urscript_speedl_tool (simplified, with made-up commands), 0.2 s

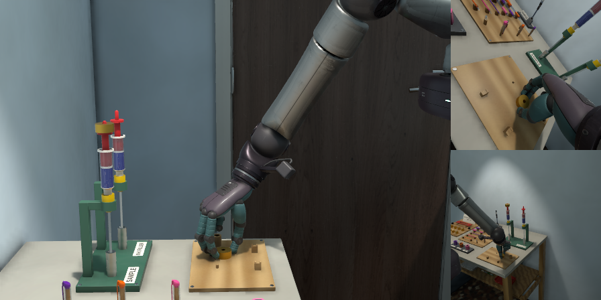R -6 422 1065, -1 100 0, -89 0 -46, 27, tips 15 25 125, 24 68 125, 6 67 125, -10 40 66, -22 39 60. Base. Camera 446, 0 21 98, 100 1 0

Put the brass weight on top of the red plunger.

speedl(in_tool([0.000, 0.000, 0.000, 0.00, 0.00, 0.00]), a=5)
rq_move(189)
set_thumb([0.002, 0.008, -0.004])
set_index([0.000, 0.009, 0.001])
set_middle([0.000, -0.006, 0.000])
set_ring([0.000, 0.000, 0.000])
set_little([0.000, 0.000, 0.000])
set_base([0.000, 0.000, 0.00])
